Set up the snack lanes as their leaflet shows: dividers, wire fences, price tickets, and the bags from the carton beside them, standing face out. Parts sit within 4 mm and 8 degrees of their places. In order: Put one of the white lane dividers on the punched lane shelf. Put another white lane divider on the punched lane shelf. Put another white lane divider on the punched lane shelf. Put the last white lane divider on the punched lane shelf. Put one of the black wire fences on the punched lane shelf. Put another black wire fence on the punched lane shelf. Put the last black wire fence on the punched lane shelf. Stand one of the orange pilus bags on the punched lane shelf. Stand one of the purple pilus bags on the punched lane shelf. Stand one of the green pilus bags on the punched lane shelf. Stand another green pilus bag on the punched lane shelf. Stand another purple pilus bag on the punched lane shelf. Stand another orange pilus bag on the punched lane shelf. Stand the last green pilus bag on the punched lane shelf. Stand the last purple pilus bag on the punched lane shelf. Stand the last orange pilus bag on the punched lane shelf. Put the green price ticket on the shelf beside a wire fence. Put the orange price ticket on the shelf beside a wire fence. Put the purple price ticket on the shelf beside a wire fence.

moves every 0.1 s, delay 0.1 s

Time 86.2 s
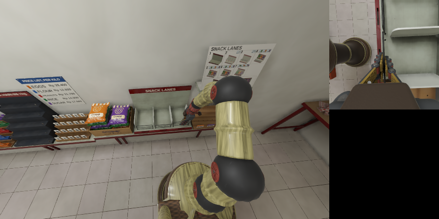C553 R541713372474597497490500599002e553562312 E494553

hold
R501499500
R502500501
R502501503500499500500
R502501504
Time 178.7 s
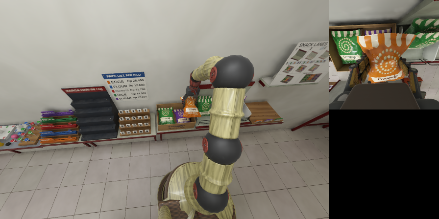C553 R556681400499600498599501510083e551550318 E494553

R547484488517500503500
R546485489517500502500
R545486491517500501500
R544487493517500501500
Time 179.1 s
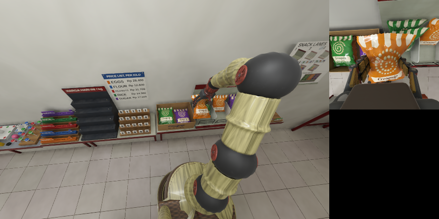C553 R576675396494597524599503510083e559541302 E494553

R543490496517501502500
R541492500516501501500
R538494502515500500500
R537496505515500500500
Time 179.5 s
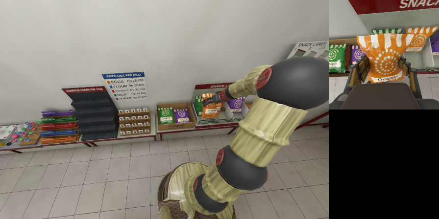C553 R595671396492588547599504510083e567539294 E494553

R537497508516500500500
R537498511517500500500
R538499513518500500500
R539500515518500500500
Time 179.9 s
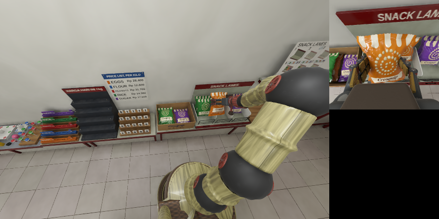C553 R609671399491576564599503511083e575543293 E494553

R539500516518501500500
R537502518519501500500
R534505518519500500500
R524512517516500500500
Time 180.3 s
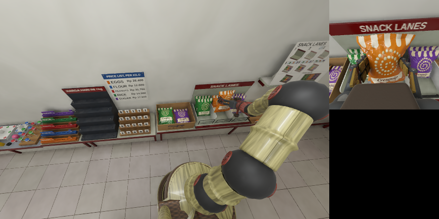C553 R629673408491553584599501510083e587555297 E494553

R512517516513500501500
R501513511509500501500
R497504504
R496497500
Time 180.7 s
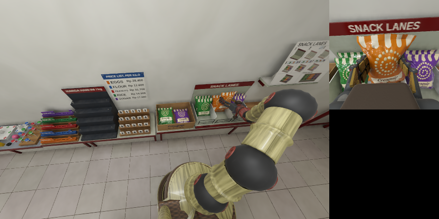C553 R634680413490540591599500510083e596568303 E494553

hold
hold
hold
R498499500
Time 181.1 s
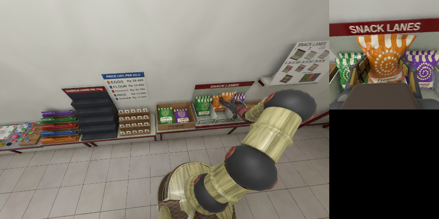C553 R634679413491539592599500510083e597568304 E494553

R497499500
R496498499
hold
hold
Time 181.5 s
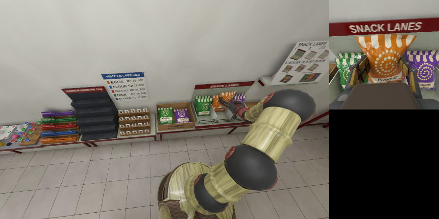C553 R633680414490539592599500510083e597568304 E494553

hold
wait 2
R499511500501503499500
R499524502501505499500
R498532503501506499500
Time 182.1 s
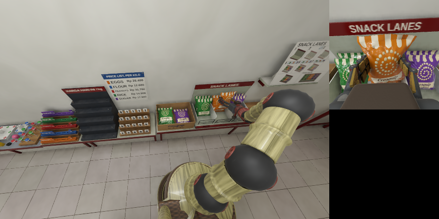C553 R633681414492539592600500509083e597570305 E494553

R499532503502506499500
R499531501501504499500
R499526500500502499500
R498521502498501499500
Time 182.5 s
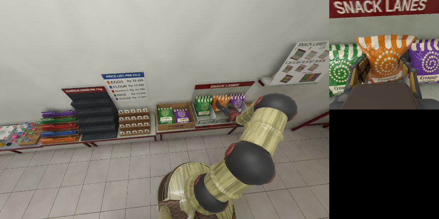C553 R633696415499537593600498502083e599580310 E494553

R498517505496501499500
R498512507494501499500
R498506508493500499540
R498501505495500500540
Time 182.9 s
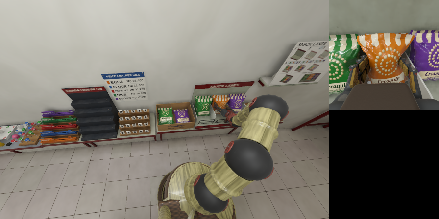C553 R633704417501541591600497500083e599585314 E494553

R499499501498500500540
R499499498499500500540
R500498498500500500540
R499498499500500500540
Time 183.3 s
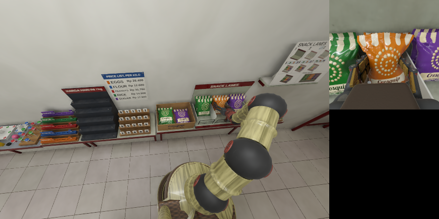C553 R633706419501547588600497501085e598584315 E494553

R499498499500500500540
R499498499500500500534
hold
hold
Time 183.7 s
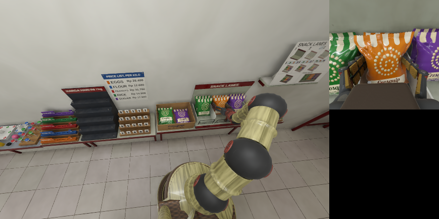C553 R633706419501547588600497501114e598584315 E494553

hold
hold
hold
hold
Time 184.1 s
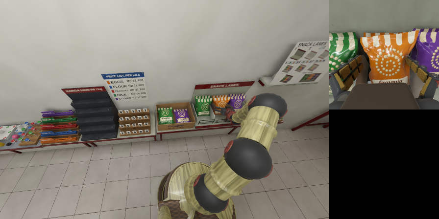C553 R633706419501547588600497501132e598584315 E494553

hold
hold
R499497498
hold
R499497498
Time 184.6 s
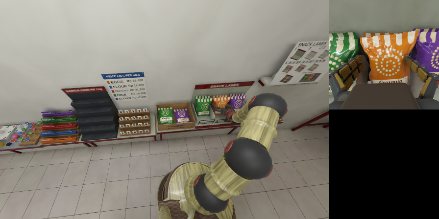C553 R633705419501547588600497501132e598584315 E494553

hold
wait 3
R504498486
R507496473
R505487466
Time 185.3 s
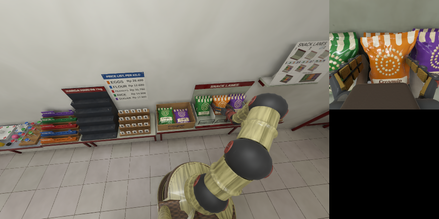C553 R633706417501547588600497501132e599583313 E494553

R500476465
R493466468499500500500
R485463472496499501500
R470469479491498502500
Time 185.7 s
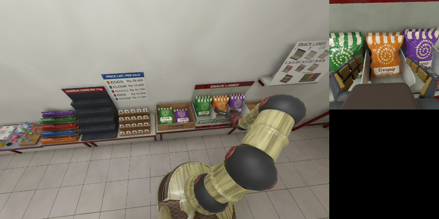C553 R634697403501547588600497500132e597573304 E494553

R456478486487497503500
R449482490486496504500
R448484490485496504500
R449484489485496504500
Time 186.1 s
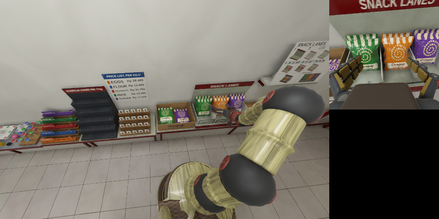C553 R618687396496561579600501504132e584557296 E494553

R449484488485496504500
R448484489485496504500
R447485490484496504500
R447487491485496504500
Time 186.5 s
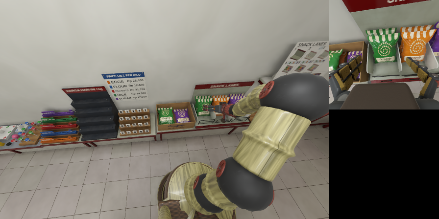C553 R596680391489576564599508508132e572545292 E494553

R447490493486497503500
R446493496486497502500
R445496498486497501500
R445500501487498500500
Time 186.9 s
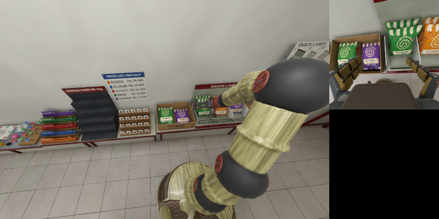C553 R574677388484588546599513509132e562537291 E494553

R445504504489498499500
R447507507490498497500
R448509509490498496500
R448509509491499497500
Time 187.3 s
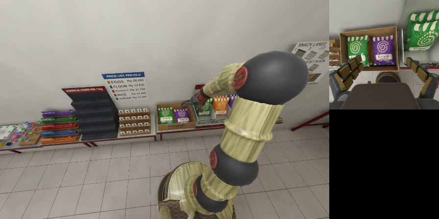C553 R551679390486595529599511509132e553537297 E494553

R449510509492499497500
R450510509492499496500
R451511509491499496500
R451511509491499497500
